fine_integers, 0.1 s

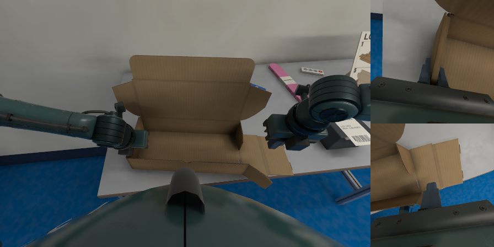R 359 -242 112, 21 1 -98, -6 -100 -2, 0. L 420 158 25, 44 -3 -90, -5 -100 1, 9. Base. Head 0 50. Camera 104 -1 503, 64 0 -76, 0 -100 0
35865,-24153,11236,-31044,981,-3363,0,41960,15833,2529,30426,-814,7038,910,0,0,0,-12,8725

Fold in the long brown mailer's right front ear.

32777,-25796,11205,-31288,987,-638,0,42068,16022,1134,30441,-781,6990,0,16,9,0,-13,8723
